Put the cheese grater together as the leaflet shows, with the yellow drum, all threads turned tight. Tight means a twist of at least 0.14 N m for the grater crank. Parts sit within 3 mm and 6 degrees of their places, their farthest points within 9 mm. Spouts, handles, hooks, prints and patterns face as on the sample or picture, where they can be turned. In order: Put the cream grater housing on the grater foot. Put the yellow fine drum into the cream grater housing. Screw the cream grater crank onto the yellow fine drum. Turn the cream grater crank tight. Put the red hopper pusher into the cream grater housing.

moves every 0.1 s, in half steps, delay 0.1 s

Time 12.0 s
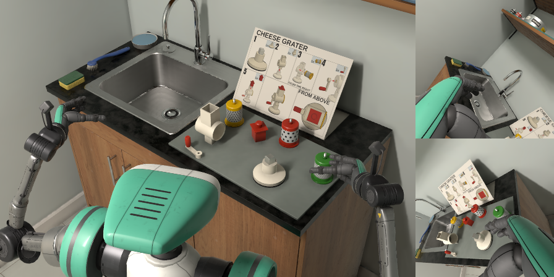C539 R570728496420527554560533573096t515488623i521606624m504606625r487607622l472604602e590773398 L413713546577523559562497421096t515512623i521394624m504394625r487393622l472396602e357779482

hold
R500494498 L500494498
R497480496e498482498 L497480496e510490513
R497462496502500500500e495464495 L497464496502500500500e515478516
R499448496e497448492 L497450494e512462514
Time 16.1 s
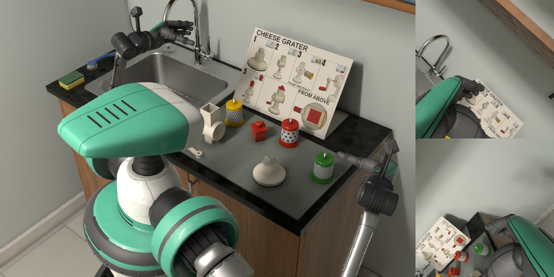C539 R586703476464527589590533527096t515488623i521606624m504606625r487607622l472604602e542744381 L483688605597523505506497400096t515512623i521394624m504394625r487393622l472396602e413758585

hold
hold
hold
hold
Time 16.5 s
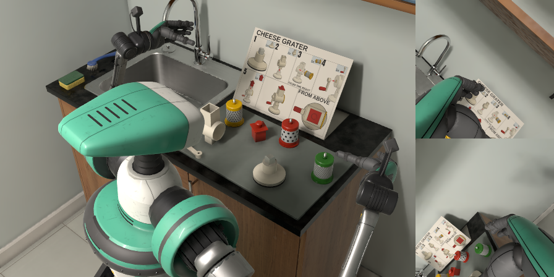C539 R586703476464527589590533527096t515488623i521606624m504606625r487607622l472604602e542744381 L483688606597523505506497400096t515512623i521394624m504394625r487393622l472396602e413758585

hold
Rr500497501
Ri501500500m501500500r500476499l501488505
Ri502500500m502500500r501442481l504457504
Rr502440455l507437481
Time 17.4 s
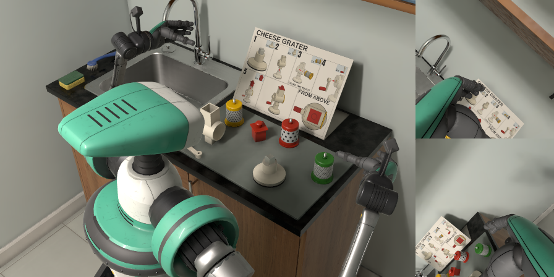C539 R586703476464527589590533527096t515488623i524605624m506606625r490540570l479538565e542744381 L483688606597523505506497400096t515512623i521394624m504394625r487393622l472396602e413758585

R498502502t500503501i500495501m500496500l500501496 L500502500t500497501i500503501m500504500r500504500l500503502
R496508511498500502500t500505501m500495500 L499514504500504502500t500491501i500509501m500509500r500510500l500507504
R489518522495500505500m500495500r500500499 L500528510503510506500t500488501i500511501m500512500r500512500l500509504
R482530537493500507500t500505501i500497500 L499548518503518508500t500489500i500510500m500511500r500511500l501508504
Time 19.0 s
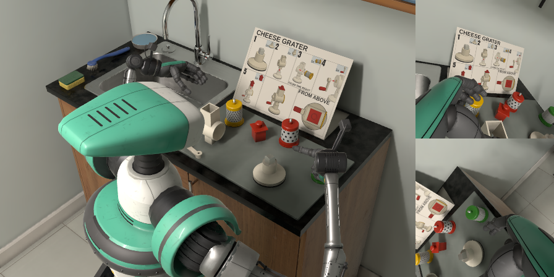C539 R565740520451539578575565514092t515493624i524601625m506601625r490540566l478539559e556748404 L485746619567553448438501421074t515497625i521409625m504409625r488409622l472407608e415780568

R489518520497500505500 L511526492503510506500
R495508507 L505510495
hold
hold
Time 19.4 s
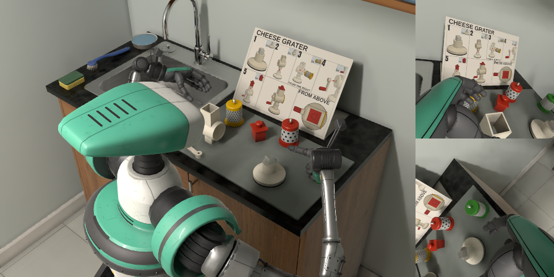C539 R563743524450540577573567513092t515493624i524601625m506601625r490540566l478539559e557750410 L487751618561556445433500426074t515497625i521409625m504409625r488409622l472407608e415780568

hold
L504508497t500498500i500505500m500504500r500504500l500505502
L509518492t500497500i500506500m500505500r500505500
L518530485m500505500r500505500
L525540478500500502500t500497500m500503500
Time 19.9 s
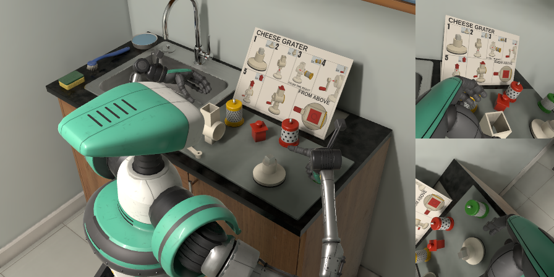C539 R563743524450540577573567513092t515493624i524601625m506601625r490540566l478539559e557750410 L487753617561556445433500426069t515496625i521413625m504412625r488412622l472410609e415781567

L525542478t500497500
L523542480t500500499i500501500
L519534483t500493500i500505500m500503500
L516528485t500497500i500503500r500503500l500502500
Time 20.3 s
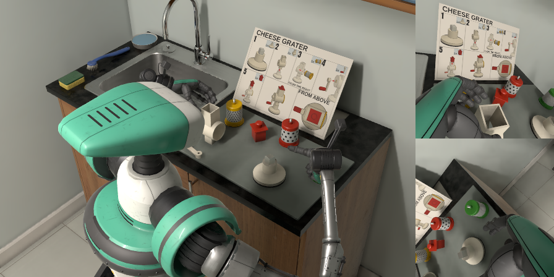C539 R563743523450540577573567513092t515493624i524601625m506601625r490540566l478539559e557750410 L493762612561557445433500426064t515493625i521415625m504414625r488414622l472412610e416785561

L511518490t500492500i500507500m500508500r500508500l500508500
L505512495t500490500i500511500m500512500r500512500l500509499
L504506497t500489500i500512500m500512500r500512500l500509499
Lt500490500i500512500m500512500r500512500l500510500
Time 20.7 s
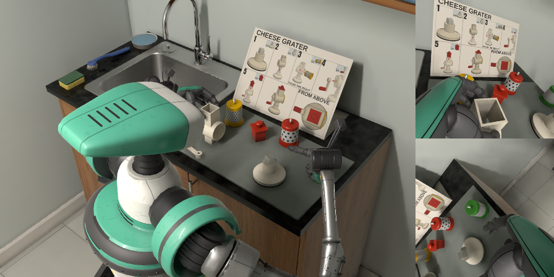C539 R563743524450540577573567513092t515493624i524601625m506601625r490540566l478539559e557750410 L495767610561557445433500426048t515485625i521422625m504422625r488421622l472419610e416787557

Lt500492498i500502499m500500499r500501500l500505500
Lt501476495i500507498m500502498r500502499
Lt503462489i499513496m500505497r500504499
Lt503463489i499518496m500509497r500505499
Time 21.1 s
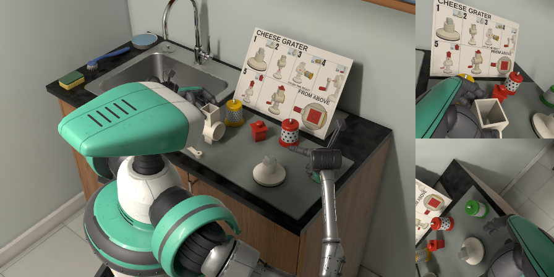C539 R563743524450540577573567513092t515493624i524601625m506601625r490540566l478539559e557750410 L495767610561557445433500426044t516484624i521425625m504425625r487425622l472427609e416787557

Lt502463488i499521495m500513497l500502500
Ll500503500
hold
hold
L500492500
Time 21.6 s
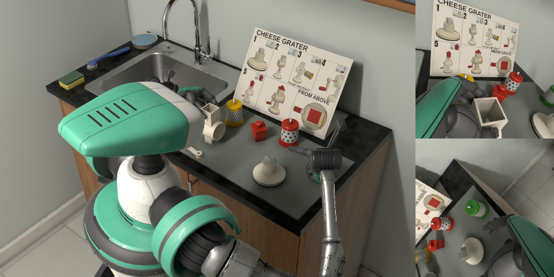C539 R563743524450540577573567513092t515493624i524601625m506601625r490540566l478539559e557750410 L495767610561557445433500426042t516482624i521425625m504425625r487425622l472430609e416787557

L500482498
L505466493500502500500
L514450486500504500500
L530440471500508500500
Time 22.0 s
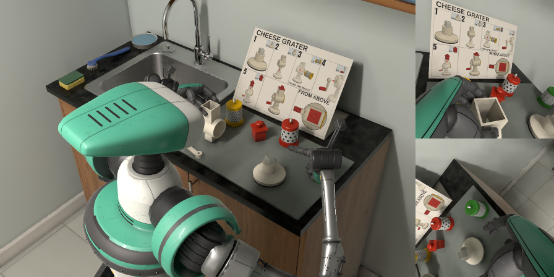C539 R563743524450540577573567513092t515493624i524601625m506601625r490540566l478539559e557750410 L496762609560557444432500426042t516482624i520425625m504425626r487425622l472430609e416786559

L545438454500510500500
L559444442500510500500
L566452433500508500500
L570460430500508498500
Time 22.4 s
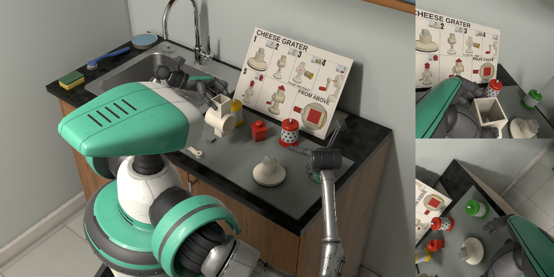C539 R563743524450540577573567513092t515493624i524601625m506601625r490540566l478539559e557750410 L507750599556557440427500431042t516482624i520425625m504425626r487425622l472430609e420783566

L571464428500508498500e543494515
L571470428500508500500e549492514
L573474425500508500500
L575478425500508498500
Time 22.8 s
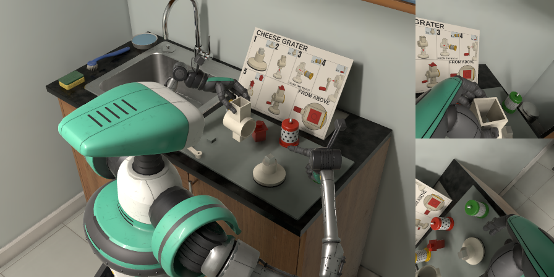C539 R563743524450540577573567513092t515493624i524601625m506601625r490540566l478539559e557750410 L523743583552558437423500436042t516482624i520425625m504425626r487425622l472430609e429781570

L573482425500508498500
L570494430500510500500
L565504437500510500500
L547510454500510498500
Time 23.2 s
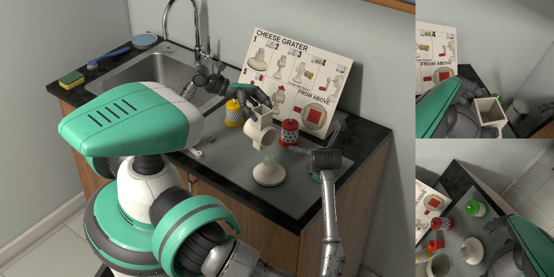C539 R563743524450540577573567513092t515493624i524601625m506601625r490540566l478539559e557750410 L538740567547558434419500442042t516482624i520425625m504425626r487425622l472430609e440778572

L528512471500508498500t501464488r501506498
R498498500 L512508488
hold
hold
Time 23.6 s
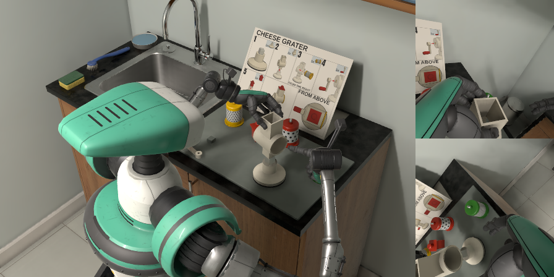C539 R563743524450540577573567513092t515493624i524601625m506601625r490540566l478539559e557750410 L544742561545557431416500445042t516482624i520425625m504425626r487425621l472430609e445778571

hold
L500502500500502498500
L500506500
L498512502500502498500
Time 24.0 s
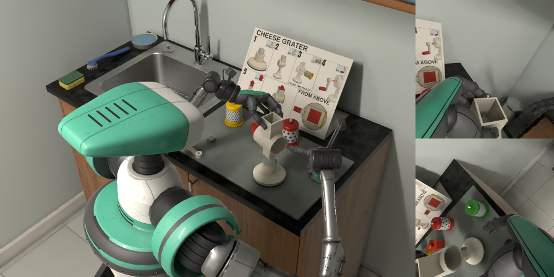C539 R563743524450540577573567513092t515493624i524601625m506601625r490540566l478539559e557750410 L544743561545557431416501446042t516482624i520425625m504425626r487425621l472430609e445779570

L498516502500504498500
L500520500
L500520500
L500524500
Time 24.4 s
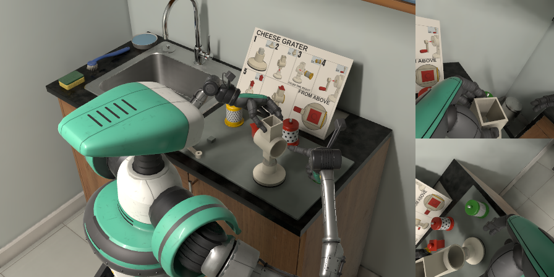C539 R563743524450540577573567513092t515493624i524601625m506601625r490540566l478539559e557750410 L544746561544556430415502448042t516482624i521425625m504425626r487425621l472430609e443780569

L500532500t499464488r501504499
L500536500
R502500502498500500500 L500536500
L502530500
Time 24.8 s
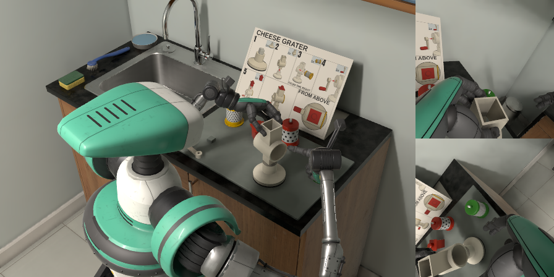C539 R563743523450540577573567513092t515493624i524601625m506601625r490540566l478539559e557750410 L543750562545556430415503447042t517482624i521425625m504425625r488425621l472430609e441782567

R500500502 L502524500
Lt497464488r500504500
Lt501464488m500512497
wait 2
L502510498500500502500
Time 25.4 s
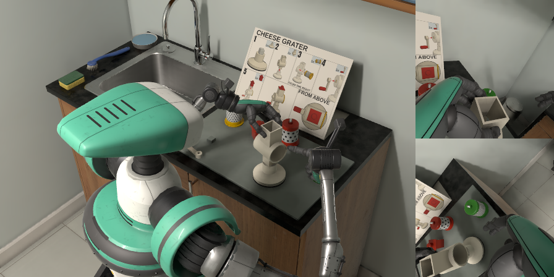C539 R563743523450540577573567513092t515493624i524601625m506601625r490540566l478539559e557750410 L543751562545556430415504448042t519481624i521425625m504425625r488425621l472430609e439783566

L502502498500500500500t499472493i499516497m500509498
L502500498t500490498i500506499m500503499r500501500
Lt500501500i501500500m500499500r500499500l500499500e505502495
L500502498i500499500r500498500l500498500
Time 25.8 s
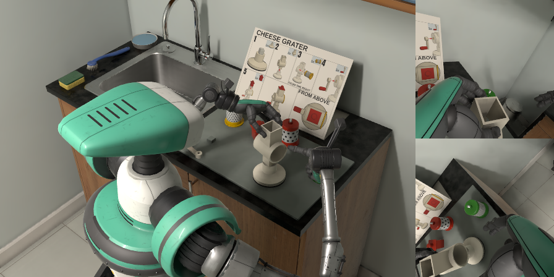C539 R563743524450540576573567512092t515493624i524601625m506601625r490540566l478539559e557750410 L543751562545556430415504448043t519483624i521424625m504425626r488425622l472430609e439783566

Lt500501500i500498500m500498500r500498500l500497500
Lt500501500i500498500m500498500r500497500l500497500
Lt500506500i500495500m500494500r500494500l500493500
Lt498510500i500490500m500490500r500490500l501487500
Lt497508500i499492500m500493500r500493500
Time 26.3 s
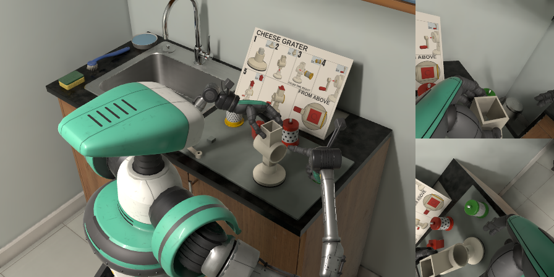C539 R563743524450540577573567513092t515493624i524601625m506601625r490540566l478539559e557750410 L543751561545556430415504448050t519485624i522421626m504421626r488421622l472425609e440784565

Lt497503500i499497500
Lt498501500i499500500m500499500r500498500l500495500
L499494504t499506500i500495500m500494500r500493500l500494499
L495488509t499510500i500490500m500489500r500489500l500492498
